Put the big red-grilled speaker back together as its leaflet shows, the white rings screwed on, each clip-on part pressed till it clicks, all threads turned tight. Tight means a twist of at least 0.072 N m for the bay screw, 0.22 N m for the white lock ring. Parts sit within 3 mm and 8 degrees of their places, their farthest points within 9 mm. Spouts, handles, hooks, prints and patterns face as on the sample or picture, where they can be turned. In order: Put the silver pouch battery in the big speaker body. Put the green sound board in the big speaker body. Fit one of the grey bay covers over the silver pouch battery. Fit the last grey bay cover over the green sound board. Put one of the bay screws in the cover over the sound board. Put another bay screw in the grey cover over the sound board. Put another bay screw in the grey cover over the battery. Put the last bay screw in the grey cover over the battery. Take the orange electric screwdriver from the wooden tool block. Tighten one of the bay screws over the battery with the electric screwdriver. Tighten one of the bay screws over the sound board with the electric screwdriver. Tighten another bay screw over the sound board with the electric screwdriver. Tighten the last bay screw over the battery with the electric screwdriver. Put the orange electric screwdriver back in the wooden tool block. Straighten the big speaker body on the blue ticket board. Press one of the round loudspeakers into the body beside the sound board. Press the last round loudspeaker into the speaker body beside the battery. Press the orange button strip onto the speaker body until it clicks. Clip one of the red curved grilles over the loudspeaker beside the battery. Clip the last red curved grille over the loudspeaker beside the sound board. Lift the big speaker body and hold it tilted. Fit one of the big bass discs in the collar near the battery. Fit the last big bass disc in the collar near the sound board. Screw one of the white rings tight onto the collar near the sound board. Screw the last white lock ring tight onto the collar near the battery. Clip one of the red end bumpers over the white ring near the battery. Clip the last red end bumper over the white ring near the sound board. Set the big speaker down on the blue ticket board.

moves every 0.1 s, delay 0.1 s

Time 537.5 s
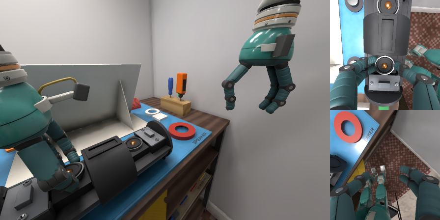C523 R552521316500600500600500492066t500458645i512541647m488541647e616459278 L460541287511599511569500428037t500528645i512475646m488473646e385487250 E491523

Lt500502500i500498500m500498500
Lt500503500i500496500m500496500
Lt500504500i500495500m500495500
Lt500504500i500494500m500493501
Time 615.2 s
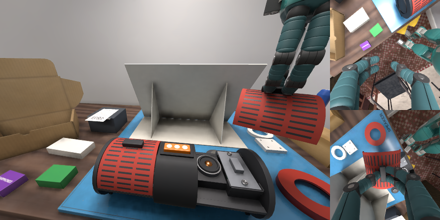C523 R545508298500600500446499416009t500483645i512508646m488508647e615450277 L426504279502600498570498428025t500522645i512480647m488479647e371461230 E491523

R461523483500475501500
R463524484500476501500
R473525488500482500500
R484526493500489501500e484512511
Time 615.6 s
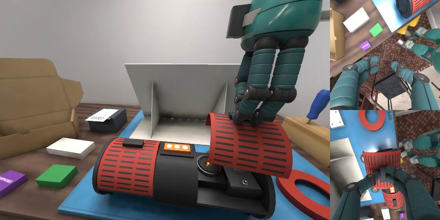C523 R531518292499600499476499403009t500483645i512508646m488508647e606455286 L426504279502600498570498428025t500522645i512480647m488479647e371461230 E491523

R493520497
R499513500
R501507500500500500500
hold
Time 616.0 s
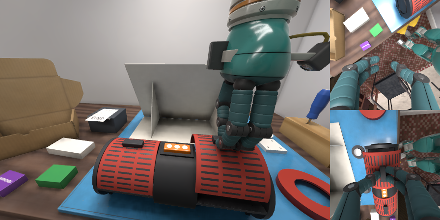C523 R526527290499600499486499401009t500483645i512508646m488508647e601459289 L426504279502600498570498428025t500522645i512480647m488479647e371461230 E491523

hold
hold
R502500501
R504501501
R504502500
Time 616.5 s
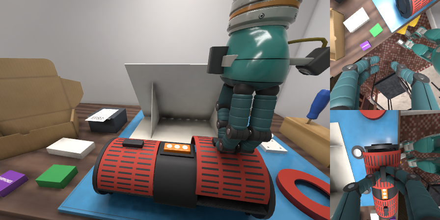C523 R527527290499600499486499401009t500483645i512508646m488508647e602459289 L426504279502600498570498428025t500522645i512480647m488479647e371461230 E491523

R502504500
R500505500
R499505500
R500504500
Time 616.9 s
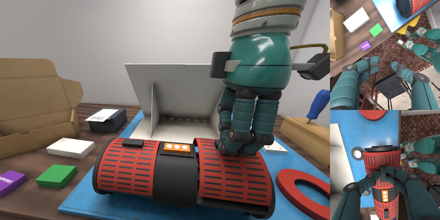C523 R528529290499600499486499401009t500483645i512508646m488508647e602461289 L426504279502600498570498428025t500522645i512480647m488479647e371461230 E491523

R500504500
R500504500
R500505500
R500505500
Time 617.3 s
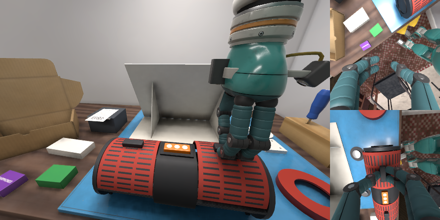C523 R528531290499600499486499401009t500483645i512508646m488508647e602462289 L426504279502600498570498428025t500522645i512480647m488479647e371461230 E491523

R500504500
hold
hold
R500503500
R500506500
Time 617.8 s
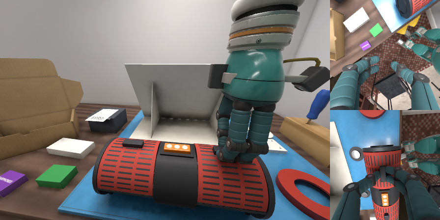C523 R528532290499600499486499401009t500482645i512508646m488508646e602462289 L426504279502600498570498428025t500522645i512480647m488479647e371461230 E491523

R500508500
R500511500
R500512500
R501513501
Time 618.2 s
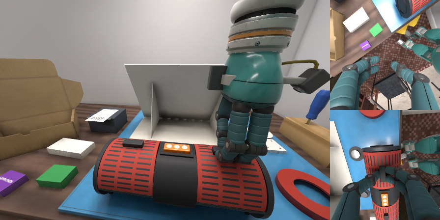C523 R528533290499600499486499401009t500482645i512508646m488508646e602463289 L426505279502600498570498428025t500522645i512480647m488479647e371461230 E491523

R500513501499500500500
hold
hold
hold
hold
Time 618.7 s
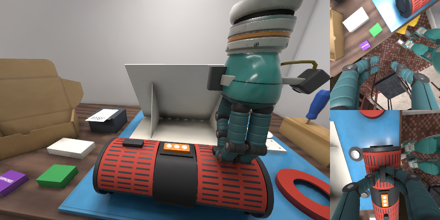C523 R527533290499600499486499401009t500482645i512508646m488508646e602463289 L426505279502600498570498428025t500522645i512480647m488479647e371461231 E491523

hold
R500500502
hold
R499501501t500516494i500489495
hold
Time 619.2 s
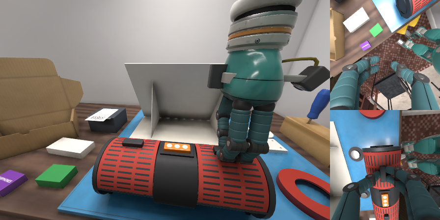C523 R528532290499600498486498401009t500482645i512508646m488508646e602462289 L426504279502600498570498428025t500522645i512480647m488479647e371461230 E491523

R500500500500500500500
hold
hold
hold
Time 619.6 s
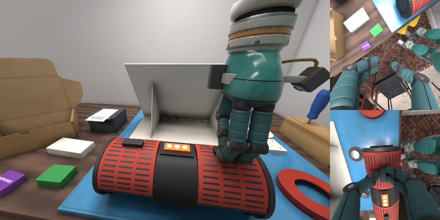C523 R528532290499600498486498401010t500482646i512509646m488509646e602463289 L426504279502600499570498428025t500522645i512480647m488479647e371461230 E491523

Rt500512495i500491496m500491496
Rt500504499i500497499m500497499
Rt500499500i500501500m500501500
Rt500498500i500502500m500502500
Rt500497500i500503500m500503500
Rt500496500i500504500m500504500
Rt500495500i500510500m500510500
Rt500498500
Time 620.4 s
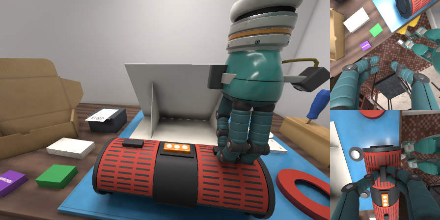C523 R528532290499600498486498401018t500478646i512513646m488513647e602463289 L426504279502600498570498428025t500522645i512480647m488479647e371461230 E491523

Rt500501500
hold
hold
R500503500i500501500m500501500
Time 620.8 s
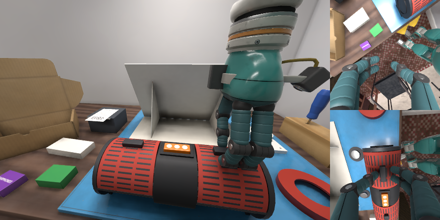C523 R528532290499600498486498401026t500477646i512520646m488520647e602463289 L426504279502600498570498428025t500522645i512480647m488479647e371461230 E491523

R500504500
R500495500
R500484499500500500500
R500476500
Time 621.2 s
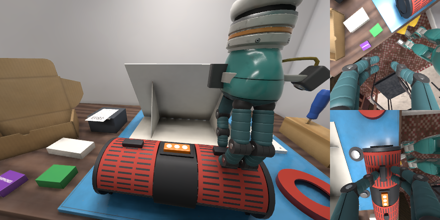C523 R528529290499600498486498401026t500478646i512521646m488521647e602461289 L426504279502600498570498428025t500522645i512480647m488479647e371461230 E491523

R500476500501500499500
R500482500
R500488500
R500495500500500499500
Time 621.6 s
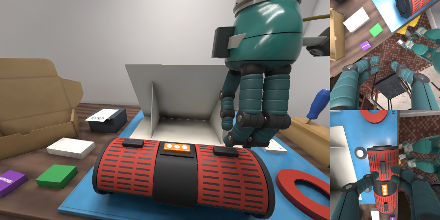C523 R528521290500600500486500401026t500478646i512521646m488521647e602457288 L426504279502600498570498428025t500522645i512480647m488479647e371461230 E491523

R500499500
hold
hold
R494501501t500496500i500504500m500504500
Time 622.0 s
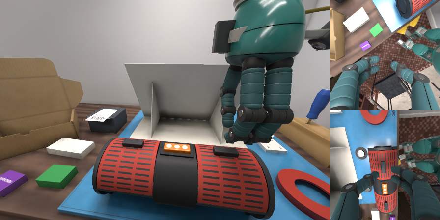C523 R528521290501600500486500401026t500478646i512521646m488521647e602456288 L426504279502600498570498428025t500522645i512480647m488479647e371461230 E491523

R487502502t500488500i500513500m500513500
R475504505t500480500i500520500m500520500
R465506507t500475500i500525500m500525500
R461509507t500473500i500527500m500527500
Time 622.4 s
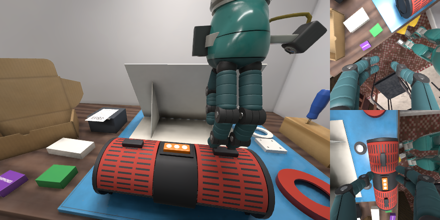C523 R517522292501600499486499401063t500459646i512539647m488539647e591458293 L426504279502600498570498428025t500522645i512480647m488479647e371461230 E491523

R464510507t500473500i500528500m500527500
R477511504t500475499i500523500m500526499
R492512502
R499508501i500509499
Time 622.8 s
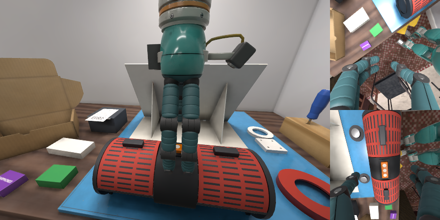C523 R507527294501600499486500401126t500428646i512570647m488571647e581462297 L426504279502600498570498428025t500522645i512480647m488479647e371461230 E491523

Rt500497500
hold
hold
R500505500t500503500i500499500m500499500
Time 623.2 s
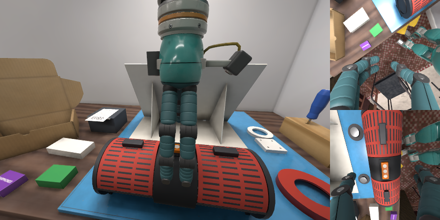C523 R507528294501600499486500401126t500425646i512574646m488574646e581463297 L426504279502600498570498428025t500522645i512480647m488479647e371461230 E491523

R500511500500499501500t500508502i500494502m500493502
R500519500t500503500i500497500m500497500
R500525499t500508502i500493502m500493502e498511502
R500527499t500498499i500501499m500501499
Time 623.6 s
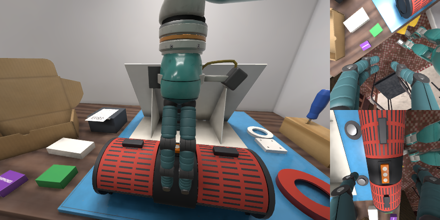C523 R507534294500600499487499401122t500430647i512570647m488569647e581465297 L426504279502600498570498428025t500522645i512480647m488479647e371461230 E491523

R500525500501500500500
R500524501m500503499
R500524500
R500519499
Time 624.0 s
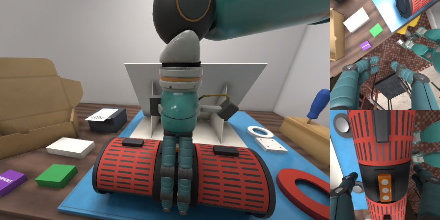C523 R507546294500600500487500401125t500428646i512571647m488571647e580473298 L426504279502600498570498428025t500522645i512480647m488479647e371460230 E491523

R500513500
R500507500
hold
hold
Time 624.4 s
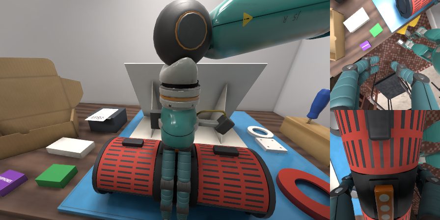C523 R507550294500600500487500401126t500428646i512571646m488571647e580475298 L426504279502600498570498428025t500522645i512480647m488479647e371460230 E491523

hold
Rt500505500i500495500m500495500
hold
Rt500504500i500495500m500495500
Rt500503500i500495500m500495500
Ri500495500m500495500
Rt500502500i500495500m500496500
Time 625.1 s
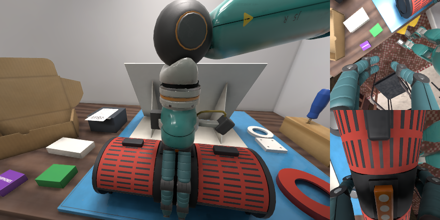C523 R507550294500600500487500401113t500434646i512564647m488564647e580475298 L426504279502600498570498428025t500522645i512480647m488479647e371460230 E491523

Rt500503500i500495500m500496500
Ri500501500m500501500
Rt500505501i500495501m500495501
Rt500519502i500484502m500484502
Rt500532501i500472501m500473501
Rt500536500i500470501m500471501
Rt500537499i500469500m500470500
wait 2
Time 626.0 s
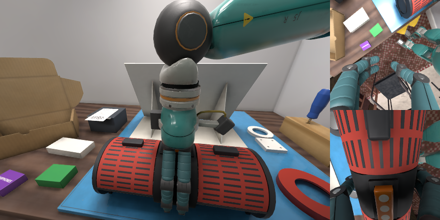C523 R507550294500600500487500401104t500439646i512560647m488560647e580475298 L426504279502600498570498428025t500522645i512480647m488479647e371460230 E491523

hold
R500495500 L500504500
R500489500 L500510501
R500477501500499501500 L499519502
R501467503500498504500 L499526503501500501500
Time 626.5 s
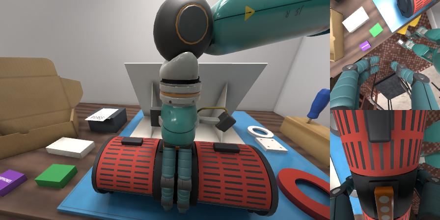C523 R507546294500600500487500401104t500439646i512560647m488560647e580472298 L426508279502600498570498428025t500522645i512480647m488479647e371462230 E491523

R504457507499497510500 L499530503
R507452511497495516500 L500529503501500501500
R509449515497493520500 L500522502
R509450516498492522500e545487479 L500513502
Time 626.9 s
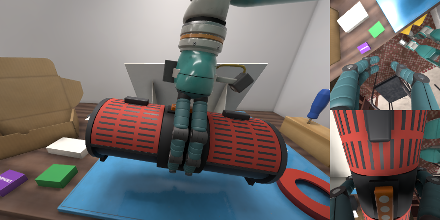C523 R509527299478598496495495400104t500439646i512560647m488560647e596465292 L426520281500600499570500428025t500522645i512480647m488479647e371468230 E491523

R509449516499492522500e541489477 L500506501
R509449516500492522500e535494477
R509451516500493522500e530497479
R508455515500494521500e523500483
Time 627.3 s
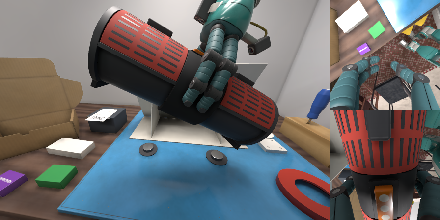C523 R512505306448585492509496401104t500439646i512560647m488560647e612463283 L426522281500600500570500428025t500522645i512480647m488479647e371469230 E491523

R507462513501495518500e516501487
R505468510502496514500e511501491
R503479506501497509500e506502495
R502487503500498505500e503501498
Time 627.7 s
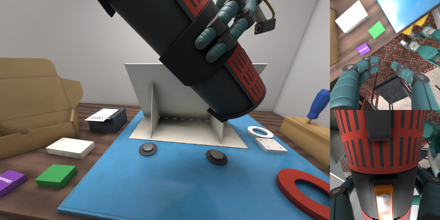C523 R514492310433573489515500401104t500439646i512560647m488560647e617463279 L426522281500600499570500428025t500522645i512480647m488479647e371468231 E491523

R501492502500500503500e502499498
hold
hold
hold
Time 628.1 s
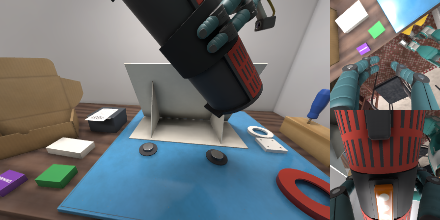C523 R515490311430570489516500401104t500439646i512560647m488560647e618464278 L426522281500600500570500428025t500522645i512480647m488479647e371468231 E491523

hold
hold
R500498499
R500498498
hold
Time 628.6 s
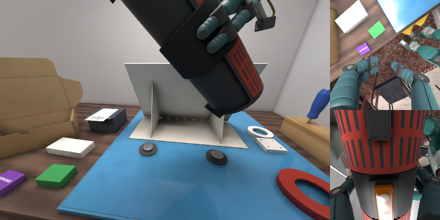C523 R514490310430571489516500401104t500439646i512560647m488560647e618464278 L426522281500600500570500428025t500522645i512480647m488479647e371468231 E491523

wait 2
Lt500503502i500497501m500498501
Lt500515505i500485504m500485504
Lt500533505i500467504m500470504
Lt500542501i500455500m500456500
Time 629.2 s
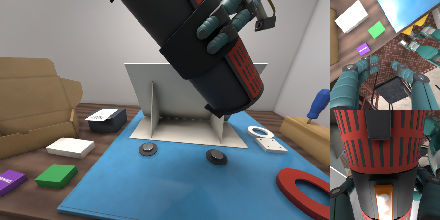C523 R514490310430571489516500401104t500439646i512560647m488560647e618463278 L426522281500600499570500428042t500530649i512471650m488471649e371468231 E491523

Lt500537496i500465497m500465497
Li500476495m500475495
Lt500511496
Lt500505498
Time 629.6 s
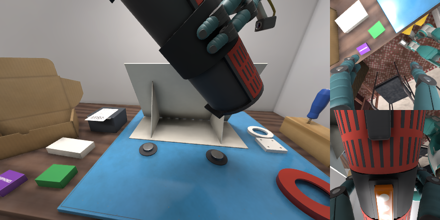C523 R514490310430571489516500401104t500439646i512560647m488560647e618463278 L426522281500600499570500428125t500572647i512429648m488430648e371468231 E491523

Li500498499
B500501497
Lm500499500 B499504489
R500498500 L499500499 B497508478
